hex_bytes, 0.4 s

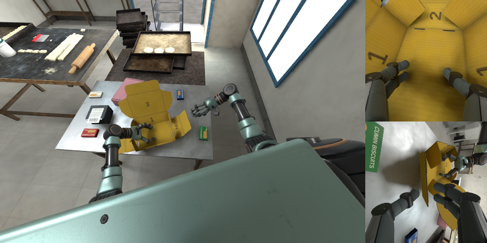R 76 616 414, -78 59 -22, -56 -81 -16, 25, tips 0 -21 144, 12 21 146, -12 21 146. L -200 714 336, 63 70 34, 38 10 -92, 61, tips 0 40 145, 12 -38 147, -12 -39 146. Base. Camera 736, 0 86 51, 100 0 0

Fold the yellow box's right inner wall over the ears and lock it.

7F77FD805800800800C428008007F68007FD7FE8007FB7FE8AE7D97528008008008298008198008007EB7FF8007E7801800800800
